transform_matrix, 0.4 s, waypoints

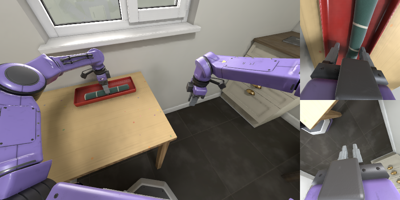R 529 -153 96, 0 0 -100, 100 5 0, 20. L 630 364 37, 0 0 -100, -87 -49 0, 64. Base. Camera 128 11 534, 65 9 -75, 13 -99 0
right matrix: -0.046 0.999 -0.004 0.529 0.999 0.046 0.002 -0.153 0.002 -0.003 -1.000 0.096; gripper: 0.020
left matrix: 0.490 -0.872 0.002 0.630 -0.872 -0.490 -0.002 0.364 0.003 -0.001 -1.000 0.037; gripper: 0.064
base: 0.000 0.000 0.000

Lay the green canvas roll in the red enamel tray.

right matrix: -0.046 0.999 -0.003 0.528 0.999 0.046 0.002 -0.153 0.002 -0.003 -1.000 0.096
left matrix: 0.489 -0.872 0.003 0.600 -0.872 -0.489 -0.001 0.347 0.002 -0.002 -1.000 0.112
